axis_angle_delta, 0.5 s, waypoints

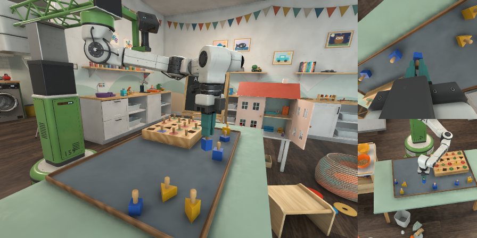R 891 -75 885, 0 0 -100, -31 -95 0, 12. Base. Camera 1017 -572 1050, -41 88 -24, 90 43 3

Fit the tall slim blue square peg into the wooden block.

position: -12.1 12.9 2.2; rotation: 0.00 0.00 1.00 16.9; gripper: 0.0
base: 0.0 0.0 0.0
